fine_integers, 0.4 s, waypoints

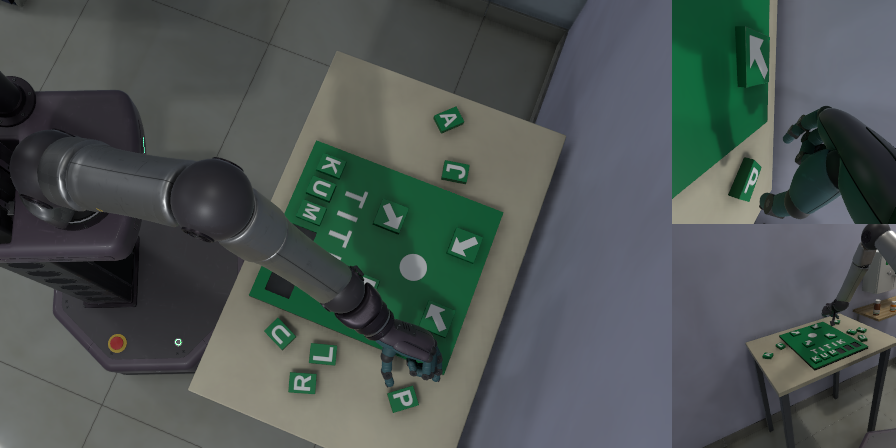R 611 -306 58, 5 -74 -67, 100 8 -1, 44, tips 15 6 125, 15 87 126, 7 44 74, -10 41 65, -21 40 59. Base. Camera 479 -350 1395, 0 23 -97, 100 -2 0
61078,-30608,5754,16468,17819,-7420,4407,1482,639,12452,1533,8713,12565,651,4378,7401,-977,4082,6535,-2117,3968,5896,0,0,0

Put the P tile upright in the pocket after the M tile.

59543,-33766,3402,14566,19035,-6470,4419,1478,649,12454,1537,8716,12563,653,4382,7319,-981,4004,6557,-2155,3868,5960,-87,-30,1
